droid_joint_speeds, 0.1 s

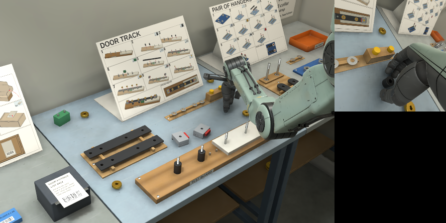R joints 18 32 59 -18 -58 30, 747 -248 869, 0 0 -100, 73 -68 0, 40, tips 20 26 149, 31 85 150, 8 86 150, -13 49 80. Torso joints 736. Base. Camera -361 664 1812, 71 -41 -57, -48 -88 4

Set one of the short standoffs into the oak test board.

[0.00, 0.00, 0.00, 0.00, 0.00, 0.00, 0.71, 0.000, 0.030, 0.000, 0.000, -0.030, 0.000, 0.000, -0.030, 0.000, 0.000, 0.000, 0.000, 0.000, 0.000, 0.000, 0.00]
